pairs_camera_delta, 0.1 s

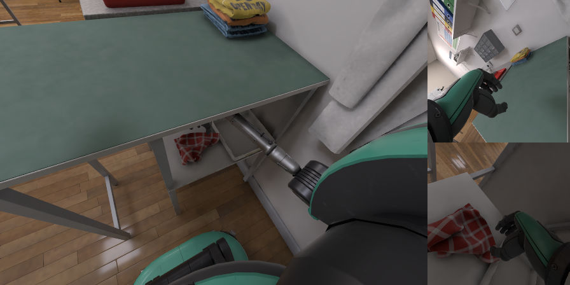R -43 -59 726, 8 56 83, -61 -63 48, 41, tips 14 18 124, 22 75 126, 4 74 125, -12 75 122, -28 77 109. L -315 -113 157, 11 7 99, -39 92 -2, 35, tips 15 -22 124, 21 -72 126, 4 -72 126, -13 -73 122, -28 -74 109. Base. Head -28 45. Camera 1195, 11 -55 -83

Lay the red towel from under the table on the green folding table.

R: position x=+12 y=+2 z=+14 rotation rx=-1.6 ry=+4.7 rz=+0.5 grip=-1 thumb thumb_x=+1 thumb_y=+1 thumb_z=+0 index index_x=-1 index_y=-1 index_z=+0 middle middle_x=+0 middle_y=+0 middle_z=+0 ring ring_x=+0 ring_y=+0 ring_z=+0 little little_x=+0 little_y=+0 little_z=+0 | L: grip=+1 thumb thumb_x=+0 thumb_y=+0 thumb_z=+0 index index_x=+0 index_y=+0 index_z=+0 middle middle_x=+0 middle_y=+0 middle_z=+0 ring ring_x=+0 ring_y=+0 ring_z=+0 little little_x=+0 little_y=+0 little_z=+0 | base forward=+0 left=+0 turn_left=+0.0
